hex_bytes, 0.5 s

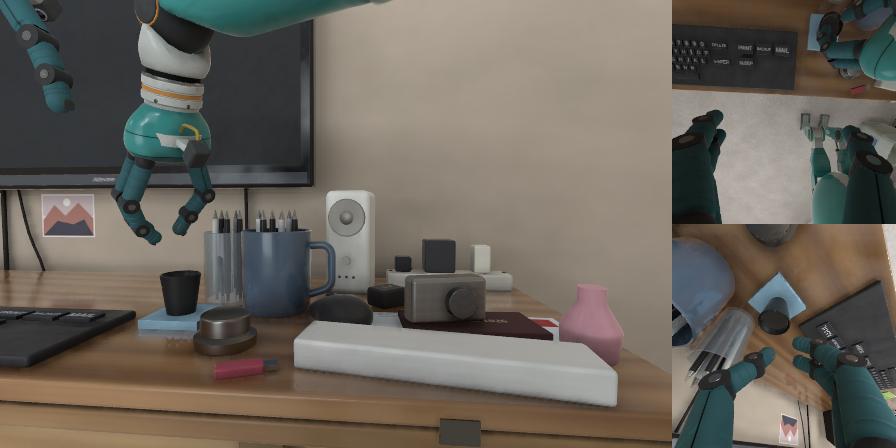R -212 21 435, -24 90 35, -68 10 -72, 18, tips 0 -18 146, 12 17 147, -12 17 147. L -310 -97 310, 0 100 0, 100 0 -10, 126, tips 0 75 145, 12 -74 147, -12 -74 147. Camera 147, 0 4 100, 100 0 0

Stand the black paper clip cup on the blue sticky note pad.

7947BB596800800800D9F800800800800800800800800800800800800800800800000800800800800800800800800800
